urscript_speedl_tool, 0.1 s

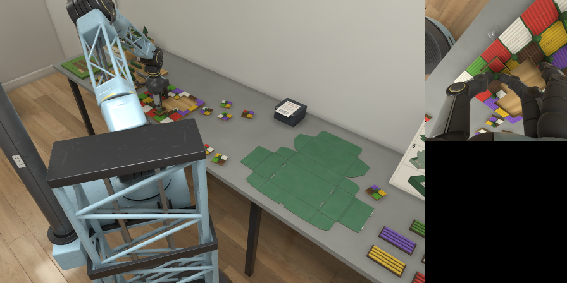R -298 939 1346, 0 100 0, -4 0 100, 9, tips 0 -17 176, 30 95 175, 0 15 178, -30 95 176. Base. Camera 999, -2 66 75, 100 2 0

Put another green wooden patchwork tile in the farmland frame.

speedl(in_tool([-0.004, -0.001, 0.026, 0.00, 0.00, 0.00]), a=5)
rq_move(255)
set_thumb([0.000, 0.000, 0.000])
set_index([0.000, 0.000, 0.000])
set_middle([0.000, 0.000, 0.000])
set_ring([0.000, 0.000, 0.000])
set_base([0.000, 0.000, 0.00])
